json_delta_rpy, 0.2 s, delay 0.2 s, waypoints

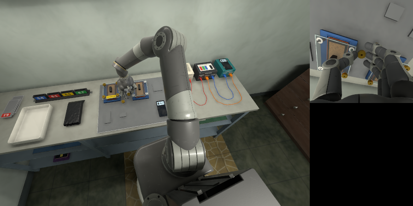R 646 102 89, 0 0 -100, -5 100 0, 21, tips 0 -22 175, 30 17 177, 0 22 178, -30 18 177. Camera 5 132 894, 50 -20 -84, -36 -93 0

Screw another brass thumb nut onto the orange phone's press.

{"arm": {"position": {"x": 1.3, "y": -20.7, "z": 1.5}, "rotation": {"roll": 0.1, "pitch": 0.0, "yaw": 16.3}, "grip": 0.04, "thumb": {"thumb_x": 0.0, "thumb_y": 3.6, "thumb_z": -1.0}, "index": {"index_x": 0.0, "index_y": -0.1, "index_z": 0.0}, "middle": {"middle_x": 0.0, "middle_y": -5.8, "middle_z": -1.9}, "ring": {"ring_x": 0.0, "ring_y": 0.5, "ring_z": -0.1}}}
